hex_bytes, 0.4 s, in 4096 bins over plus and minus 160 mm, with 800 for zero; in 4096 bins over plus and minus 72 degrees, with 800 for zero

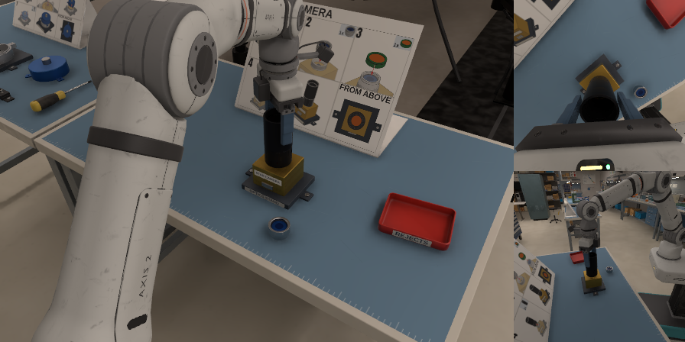R 26 489 711, -1 100 1, 35 1 -94, 66. Camera 1499, -2 64 76, 100 4 0

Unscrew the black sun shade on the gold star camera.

7F9800800804801D2D66B
